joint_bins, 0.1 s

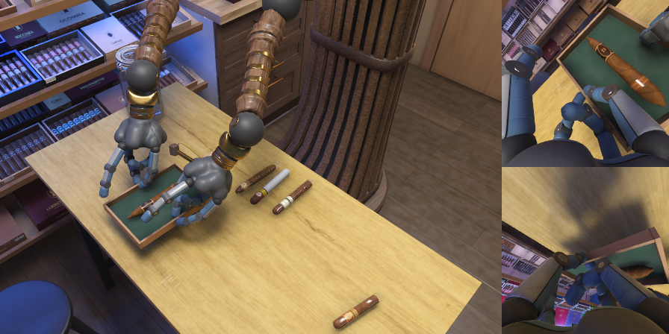R joints 24 48 -80 68 41 -58 -50, 833 -31 836, 37 21 -91, -12 98 18, 1, tips 0 -8 179, -26 0 113, 0 12 180, -109 0 179. L joints -55 50 102 82 -9 -55 32, 830 136 835, 65 -20 -73, -11 -98 17, 2, tips 0 9 179, 110 0 179, 0 -13 180, 26 0 113. Torso joints 489. Camera 1186 754 1703, -49 -50 -71, -71 70 0

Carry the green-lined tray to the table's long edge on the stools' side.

136 128 127 129 131 128 120 0 128 128 128 128 128 128 128 128 128 128 128 128 123 131 129 125 123 135 133 0 128 128 128 128 128 128 128 128 128 128 128 128 127
